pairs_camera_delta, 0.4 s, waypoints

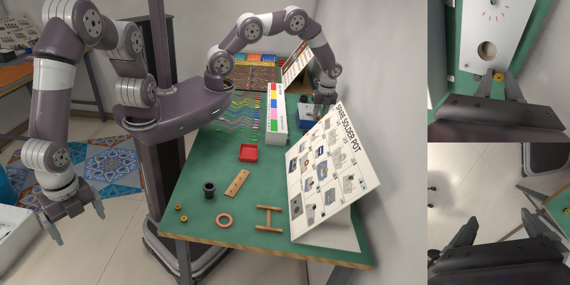R -330 204 643, 0 81 59, 70 -42 58, 94. L 489 -122 1206, 0 82 58, 100 4 -6, 29. Base. Camera 1482, 0 -81 -58

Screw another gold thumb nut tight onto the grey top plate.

R: position x=-1 y=+0 z=+0 rotation rx=+0.0 ry=+0.0 rz=+0.0 | L: position x=-2 y=-13 z=-6 rotation rx=+0.4 ry=-0.2 rz=+0.0 grip=-1 | base forward=+0 left=+0 turn_left=+0.0
